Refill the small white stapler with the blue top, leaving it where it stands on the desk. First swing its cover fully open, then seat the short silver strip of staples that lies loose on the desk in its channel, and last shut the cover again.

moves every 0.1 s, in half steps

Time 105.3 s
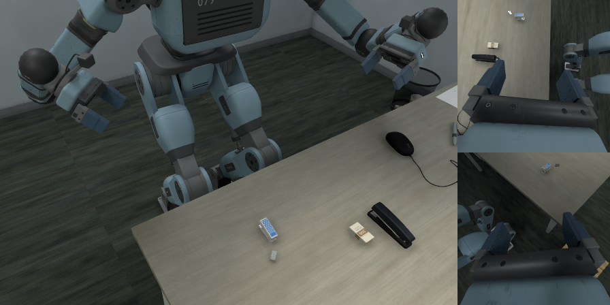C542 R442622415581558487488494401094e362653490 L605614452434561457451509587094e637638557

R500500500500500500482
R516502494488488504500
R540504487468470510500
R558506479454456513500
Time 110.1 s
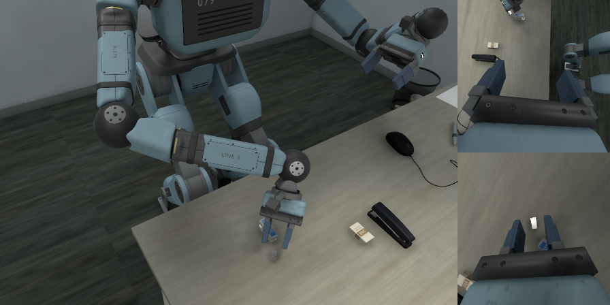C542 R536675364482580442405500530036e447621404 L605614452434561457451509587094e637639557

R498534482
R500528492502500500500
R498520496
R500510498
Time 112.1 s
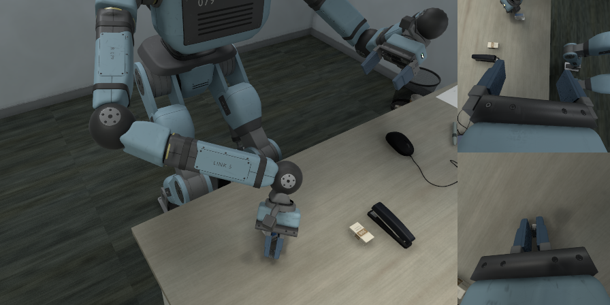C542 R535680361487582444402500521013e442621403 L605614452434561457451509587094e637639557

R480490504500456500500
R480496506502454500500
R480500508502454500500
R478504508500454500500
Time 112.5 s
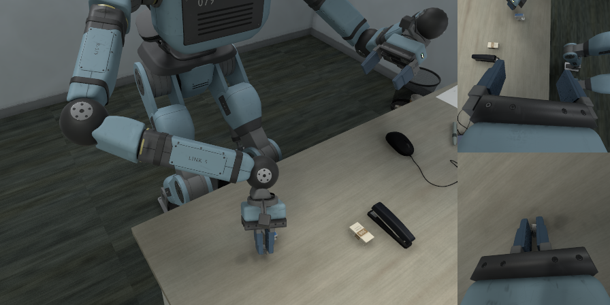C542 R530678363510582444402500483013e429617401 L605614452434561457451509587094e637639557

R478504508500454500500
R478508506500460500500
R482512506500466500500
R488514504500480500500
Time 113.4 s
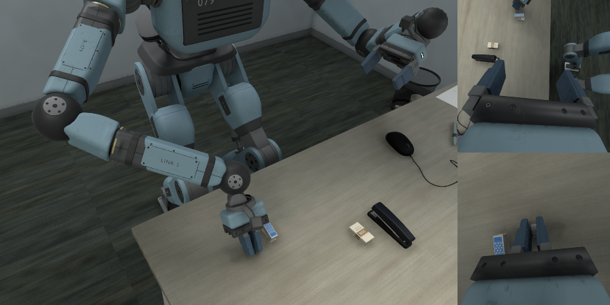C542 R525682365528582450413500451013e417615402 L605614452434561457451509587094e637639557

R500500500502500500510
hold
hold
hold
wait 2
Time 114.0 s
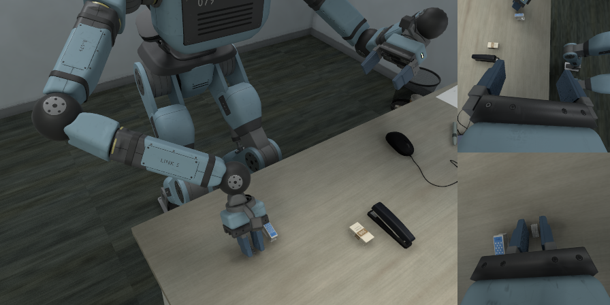C542 R525682365528582451413500451023e417615402 L605614452434561457451509587094e637639557

R502476504494500496518
R506454512488500494500
R514448526482500490500
R520456538476500486500
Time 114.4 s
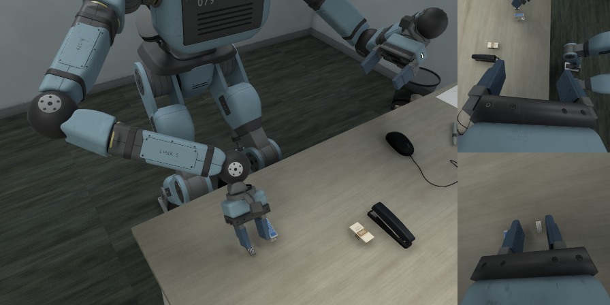C542 R526674368532576444413500451041e415613402 L605613452434561457451509587094e637639557

R523466544474500484500
R525472544474500486500
R523482542476500488500
R520490538482500490500
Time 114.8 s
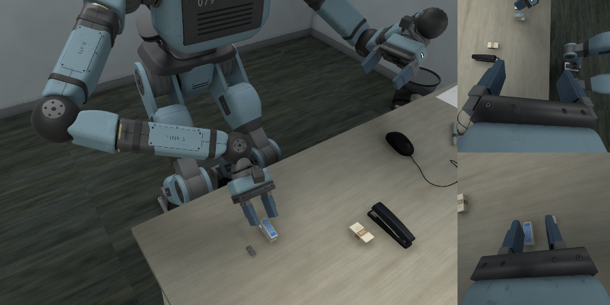C542 R531667377539560431413500451041e415618403 L605614452434561457451509587094e637639557

R516494528486500492500
R512496520490500494500
R506498510
hold
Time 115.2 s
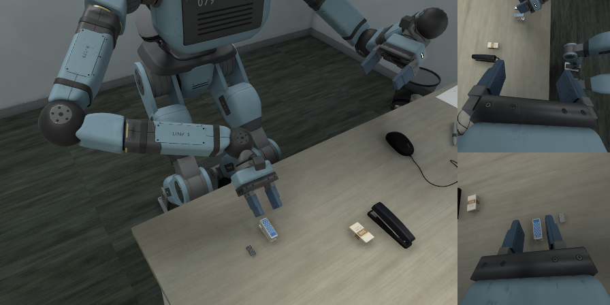C542 R534666382542553426413500451041e417621404 L605614452434561457451509587094e637639557

R500502500
hold
R500500500
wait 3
R508514482492500496460
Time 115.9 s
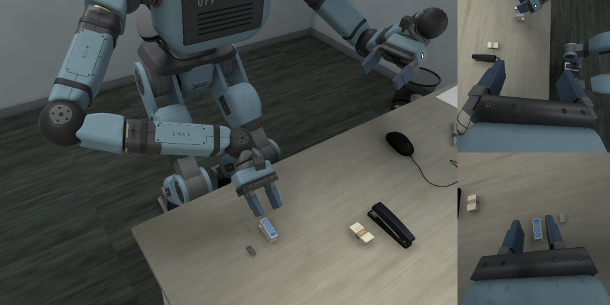C542 R534666381542552426413500451041e417621404 L605614452434561457451509587094e637639557

R518526466484500492500
R520532464482500490500
R518530468484500492500
R512526476488500494500
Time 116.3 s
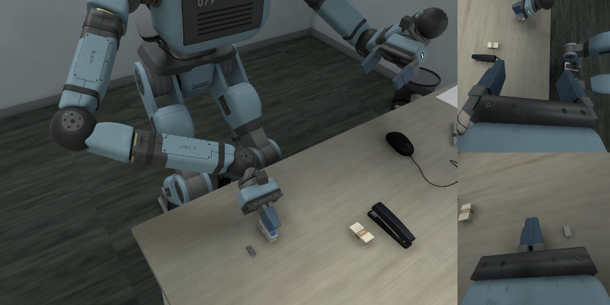C542 R538673374545541421413500451000e421626406 L605614452434561457451509587094e637639557

R508522484492500496500
R504518492e508504502
R502516498
R500516500
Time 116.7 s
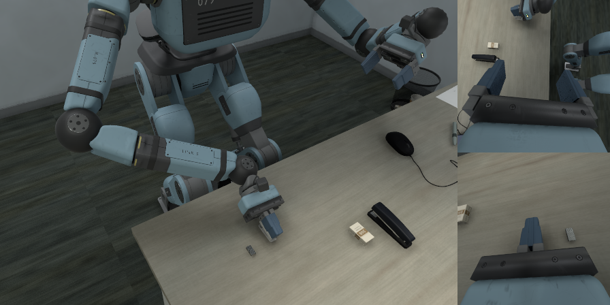C542 R539676372546537419413500451000e423628407 L605613452434561457451509587094e637638557

R498520502
R498522502
hold
hold
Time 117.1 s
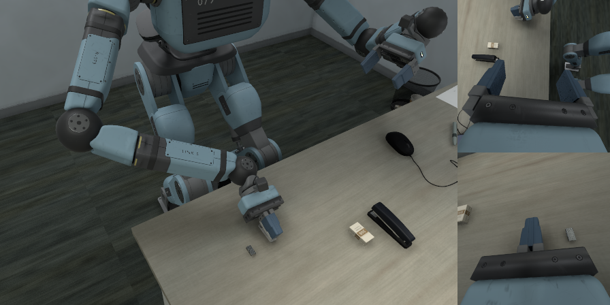C542 R539676372546536419413500451000e423628407 L604613452434561457451509587094e637638557

R498526502
R498532502
R498538502
R498542502
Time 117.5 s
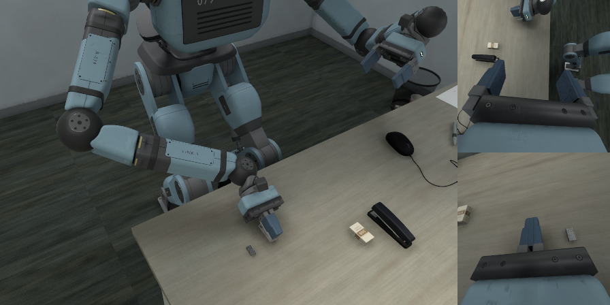C542 R539677372546535418413500451000e423629408 L604613453434561456451509587094e637638557

R500544500512498506500
R500544500518498510500
R500544496524500514500
R500540496532500518500
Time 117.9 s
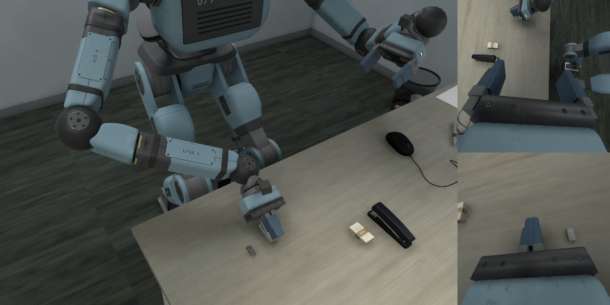C542 R540677372544543422413500451000e424627406 L604613453434561456451509587094e637639557

R500534494536500520500
R500526496536500520500
R500520496534500518500
R500516498528500516500
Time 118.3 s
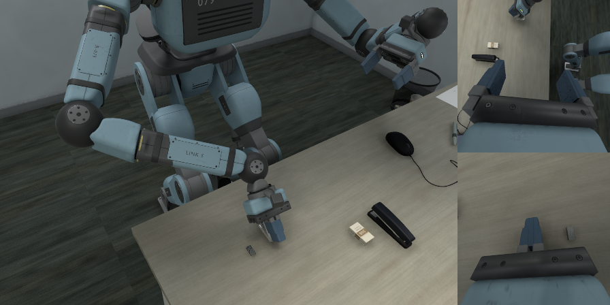C542 R540678370537567435413500451000e427620403 L605614452434561457451509587094e637639557

R500506500518500510500
R498496502
R498494502
hold
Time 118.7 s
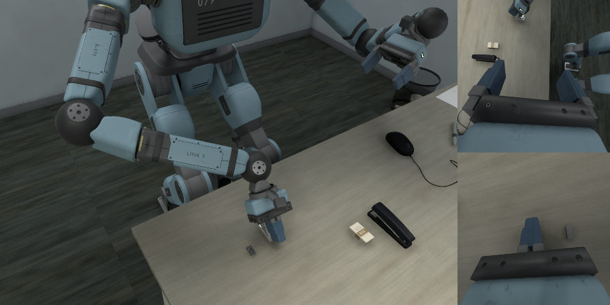C542 R540678370534573441413500451000e428618402 L605613452434561457451509587094e637638557

hold
hold
R500500500500500500533
hold
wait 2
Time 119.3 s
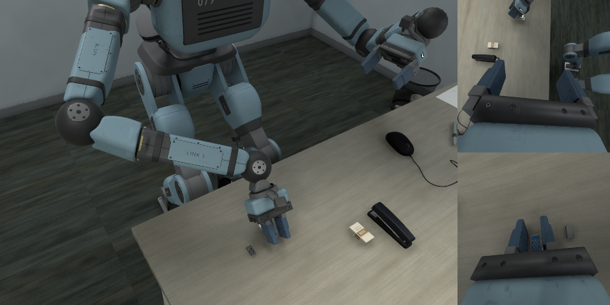C542 R540678370534573441413500451025e428618402 L605613452434561457451509587094e637638557

hold
hold
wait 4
R498496506488500494500
R494494512476500488500
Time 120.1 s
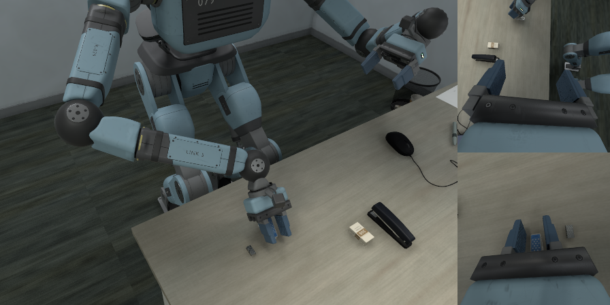C542 R540677371536568436413500451033e427619402 L605614452434561457451509587094e637638557

R490492518468500482500
R488490522460500477500
R486490524456500475500
R488490524458500475500e482532520
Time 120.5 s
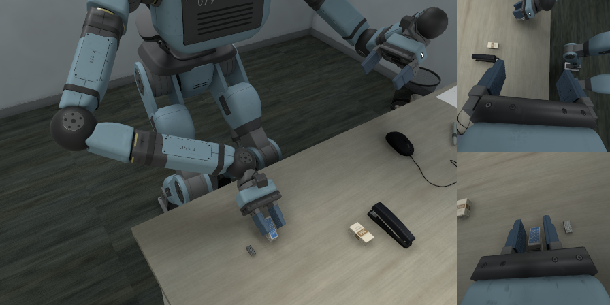C542 R537675376545540420413500451033e421626406 L605613452434561457451509587094e637638557

R492494516464500480500
R496498508472500486500
R498500502484500492500
R500500500
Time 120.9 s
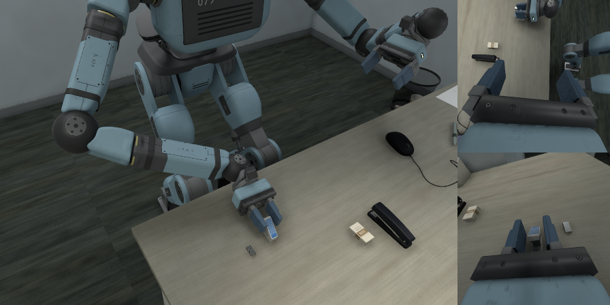C542 R536675378548522415413500451033e420630409 L605614452434561457451509587094e637638557

hold
hold
R500500500500500500467
hold
hold
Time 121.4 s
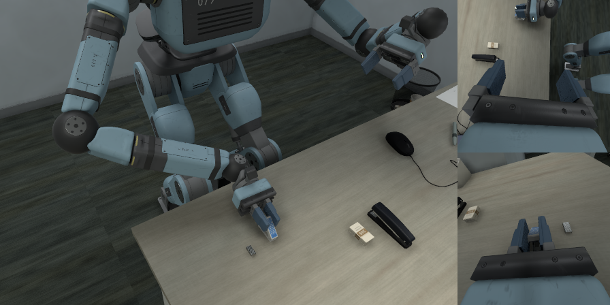C542 R536674378548521415413500451019e420630409 L605614452434561457451509587094e637638557

hold
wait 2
R500504498504500502500
R500506498508500504500
R502506496514500508500
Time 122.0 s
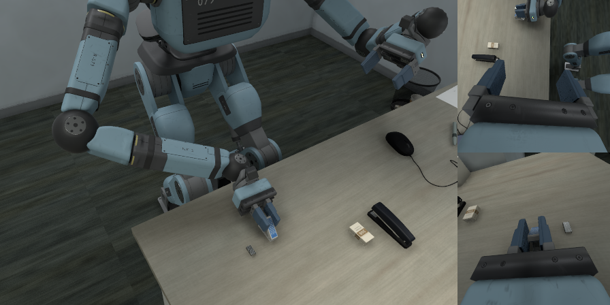C542 R536674378548524416413500450019e420630409 L605613452434561457451509587094e637638557

R504506492522500514500
R504508490532500518500
R506508488540500523500
R506510488544500525500
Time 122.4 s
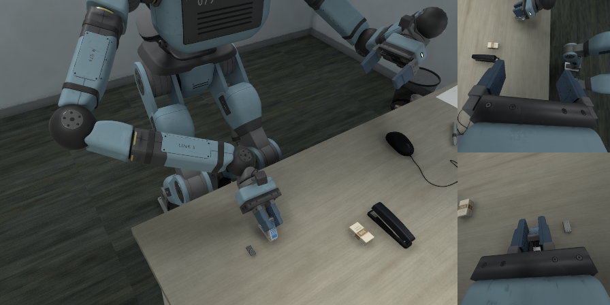C542 R537674376544544422413500451019e421624405 L604613452434561457451509587094e637638557

R506512488544500525500
R506514488542500525500
R506514488542500525500
R504516488542500525500
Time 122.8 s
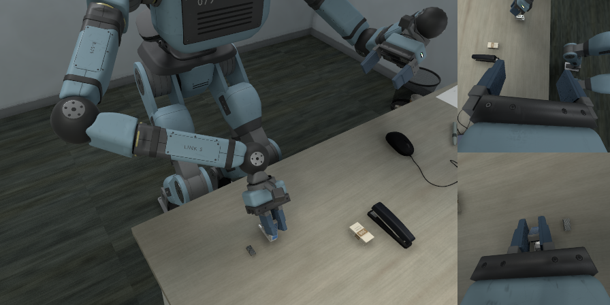C542 R538675374533574441413500450019e427616401 L604613452434561457451509587094e637638557

R504518490542500525500
R504518490542500525500
R504520490540500523500
R504518492534500520500
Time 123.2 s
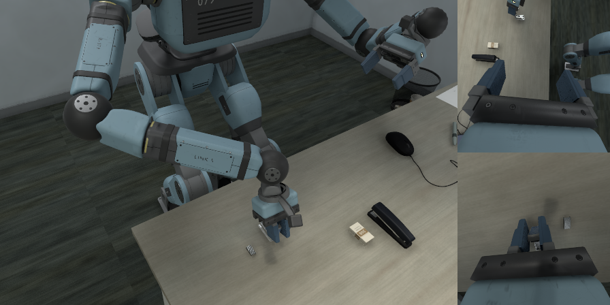C542 R540676371516595473413500450019e436612399 L605613452434561457451509587094e637638557

R502518494526500514500
R500514496514500508500
R500512498
hold
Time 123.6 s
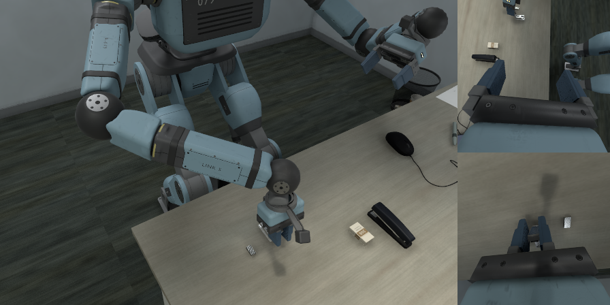C542 R540677371508599485413500450019e441612400 L605613452434561457451509587094e637638557

hold
R500508500498500500512
R500506500
R500504500
hold
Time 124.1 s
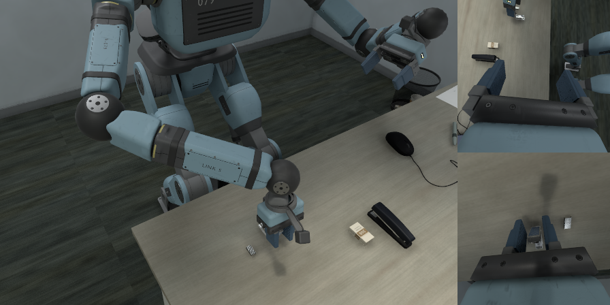C542 R540678371508598485413500450031e441612400 L605614452434561457451509587094e637638557

hold
hold
hold
hold
R498498500486500492500
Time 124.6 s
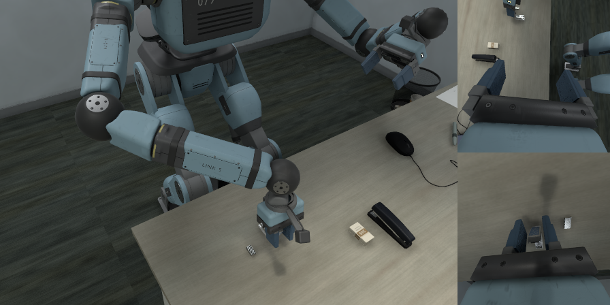C542 R540677371509598484413500450031e441612400 L605614452434561457451509587094e637638557

R498496500472502484500
R498496502462502478500
R498496502454500473500
R498496504450498471500
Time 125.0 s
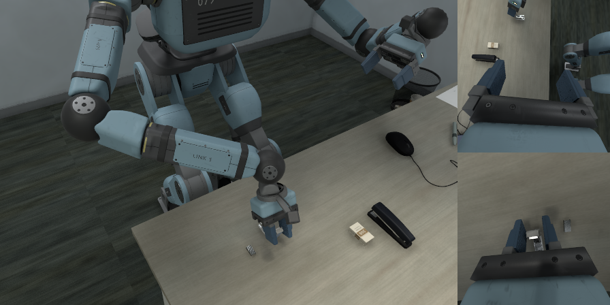C542 R540676371523588458413500451031e432613400 L605614452434561457451509587094e637638557

R498494504448500471500
R498496506448500471500
R498496506448500471500
R496496506448500471500
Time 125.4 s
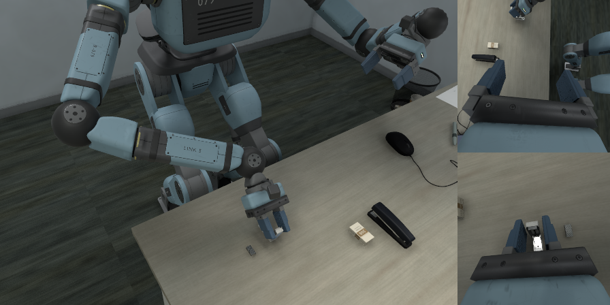C542 R539675372538562432413500451031e424621403 L605614452434561457451509587094e637638557

R496496506450500471500e486542522
R496498504456500475500
R498500502466500482500
R498500502482500490500
